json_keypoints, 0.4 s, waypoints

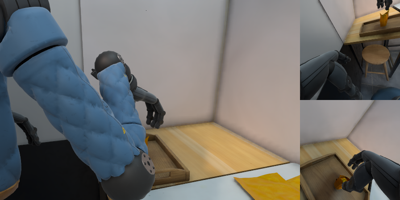R 458 -279 871, 11 5 -99, 88 -47 7, 52, tips 16 13 124, 27 81 125, 6 81 125, -16 81 121. L 313 74 793, -11 -21 -97, -98 19 7, 96, tips 17 13 122, 29 -106 123, 6 -107 125, -18 -107 121. Camera -230 -631 1123, 88 41 -23, 43 -90 0
{"right": {"points": [445.2, -285.1, 989.6, 426.8, -262.0, 867.9, 490.1, -295.9, 873.2], "thumb": [16.3, 12.6, 123.8], "index": [26.7, 81.0, 124.7], "middle": [5.6, 81.3, 124.5], "ring": [-15.6, 81.1, 121.2]}, "left": {"points": [326.3, 99.4, 909.9, 256.6, 85.2, 797.2, 370.1, 62.8, 789.5], "thumb": [16.9, 12.6, 122.0], "index": [29.1, -106.0, 123.5], "middle": [5.6, -106.9, 124.6], "ring": [-18.0, -107.0, 121.0]}}

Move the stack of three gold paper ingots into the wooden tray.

{"right": {"points": [432.4, -310.9, 1043.8, 409.6, -285.6, 921.9, 480.1, -324.1, 927.4], "thumb": [16.7, 7.7, 123.9], "index": [26.9, 86.0, 124.7], "middle": [5.6, 86.3, 124.5], "ring": [-15.8, 86.2, 121.2]}, "left": {"points": [326.4, 99.1, 910.1, 256.8, 84.9, 797.3, 370.4, 62.6, 789.7]}}
